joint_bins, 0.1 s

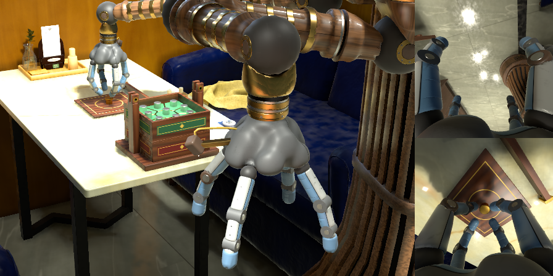R joints 71 78 -92 44 82 -77 -135, 624 -869 67, 3 -4 -100, -33 94 -5, 43, tips 0 -32 179, 32 0 179, 0 31 179, -32 0 179. L joints -6 99 82 106 -101 -95 39, 489 642 359, 0 0 -100, 77 -64 -1, 195, tips 0 110 179, 110 0 179, 0 -110 179, -110 0 179. Torso joints 241. Base. Camera 769 1531 895, -19 -90 -39, -98 20 2

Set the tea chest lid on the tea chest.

128 127 128 127 128 129 127 58 128 128 128 128 128 128 128 128 128 128 128 128 128 128 128 128 128 128 128 255 128 128 128 128 128 128 128 128 128 128 128 128 128 128 128 128
